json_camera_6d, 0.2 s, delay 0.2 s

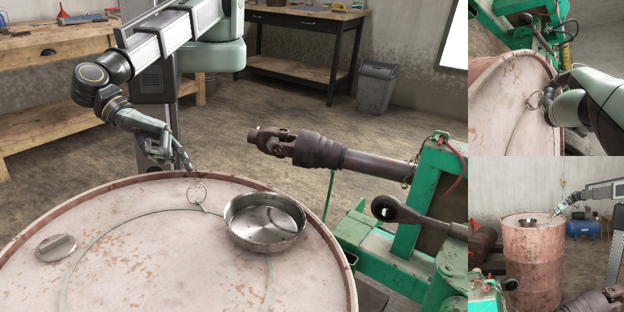R -155 32 708, 20 96 -22, 97 -17 15, 0, tips 33 78 94, 29 110 121, 5 40 64, -10 38 59. Camera 1313, 1 -87 -50
{"arm": {"position": [-0.155, 0.032, 0.708], "rotation": [-0.106, 0.242, 0.964, 0.974, -0.168, 0.149], "gripper": 0.000, "thumb": [0.033, 0.078, 0.094], "index": [0.029, 0.110, 0.121], "middle": [0.005, 0.040, 0.064], "ring": [-0.010, 0.038, 0.059]}}

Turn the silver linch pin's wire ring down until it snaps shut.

{"arm": {"position": [-0.144, 0.066, 0.703], "rotation": [-0.077, 0.241, 0.968, 0.982, -0.150, 0.116], "gripper": 0.000, "thumb": [0.033, 0.079, 0.095], "index": [0.029, 0.110, 0.122], "middle": [0.005, 0.039, 0.064], "ring": [-0.010, 0.038, 0.059]}}
